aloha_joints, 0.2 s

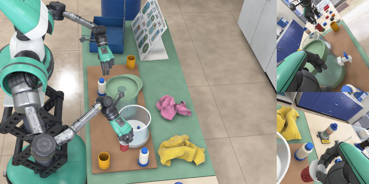R joints 32 65 -40 123 29 -93 85, 449 -321 191, 1 -2 -100, 75 -66 2, 13, tips 16 35 123, 22 63 125, 6 62 124, -10 40 60, -21 40 54. L joints 29 65 -37 125 90 -57 -35, 368 129 208, 5 -12 -99, -24 96 -13, 39, tips 15 -19 125, 24 -73 125, 7 -74 125, -10 -41 65, -21 -39 58. Torso joints 319. Base. Camera 347 -1291 1536, 11 68 -72, 99 -10 5
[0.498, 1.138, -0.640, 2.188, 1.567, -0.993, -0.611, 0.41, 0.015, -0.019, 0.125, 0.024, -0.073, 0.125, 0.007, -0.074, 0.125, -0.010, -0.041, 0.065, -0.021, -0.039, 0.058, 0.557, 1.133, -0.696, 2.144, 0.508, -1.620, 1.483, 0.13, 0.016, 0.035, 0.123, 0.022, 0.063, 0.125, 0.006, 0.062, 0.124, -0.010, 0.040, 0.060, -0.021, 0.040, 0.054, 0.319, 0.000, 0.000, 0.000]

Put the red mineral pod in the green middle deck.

[0.500, 1.115, -0.707, 2.171, 1.495, -1.063, -0.634, 0.41, 0.015, -0.019, 0.124, 0.025, -0.074, 0.125, 0.006, -0.074, 0.125, -0.010, -0.041, 0.065, -0.021, -0.039, 0.059, 0.656, 1.116, -0.651, 2.201, 0.616, -1.691, 1.355, 0.00, 0.018, 0.063, 0.110, 0.021, 0.046, 0.119, 0.005, 0.048, 0.117, -0.010, 0.042, 0.057, -0.021, 0.041, 0.052, 0.320, 0.000, 0.000, 0.000]
